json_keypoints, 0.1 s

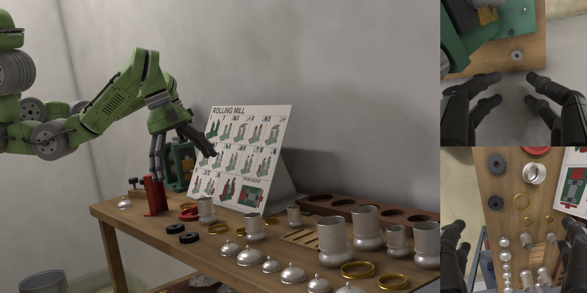R 380 -499 183, 15 -15 -98, 99 1 14, 126, tips 18 -74 147, 18 74 147, -18 74 147, -18 -74 147. L 716 97 112, 22 -15 -96, 23 97 -10, 32, tips 18 24 147, 18 -24 146, -18 -24 147, -18 24 146. Base. Camera -193 -1706 430, 48 86 -16, 84 -51 -17
{"right": {"points": [362.8, -481.6, 300.8, 307.9, -500.3, 172.9, 452.5, -498.5, 194.0], "thumb": [18.4, -73.9, 146.7], "index": [18.4, 73.7, 146.7], "middle": [-18.4, 73.7, 146.7], "ring": [-18.4, -73.7, 146.7]}, "left": {"points": [690.0, 115.5, 227.7, 722.1, 122.8, 109.3, 710.0, 72.1, 114.5], "thumb": [18.4, 24.2, 146.6], "index": [18.4, -24.1, 146.5], "middle": [-18.4, -23.7, 146.7], "ring": [-18.4, 23.8, 146.4]}, "base": [0.0, 0.0, 0.000]}

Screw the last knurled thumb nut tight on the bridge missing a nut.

{"right": {"points": [363.0, -481.5, 300.8, 308.0, -500.3, 172.9, 452.6, -498.4, 194.0], "index": [18.4, 73.6, 146.7], "middle": [-18.4, 73.6, 146.7], "ring": [-18.4, -73.6, 146.7]}, "left": {"points": [693.4, 110.1, 187.4, 726.3, 117.4, 69.3, 715.4, 66.4, 74.8], "thumb": [18.0, 24.3, 146.7], "index": [18.4, -24.0, 146.5], "middle": [-18.4, -24.3, 146.9], "ring": [-18.4, 23.7, 146.3]}}
